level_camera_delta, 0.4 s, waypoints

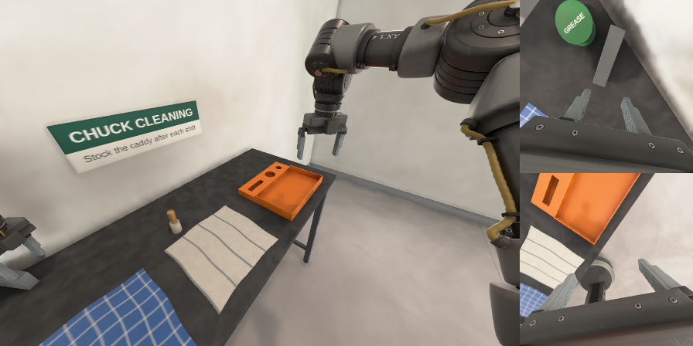R 183 241 492, 0 100 0, 98 0 19, 110. L -637 459 265, 0 100 0, -1 0 100, 56. Base. Camera 543, 0 54 84, 100 0 0

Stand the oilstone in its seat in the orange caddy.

R500500500 L465509489500491500500 B500500500
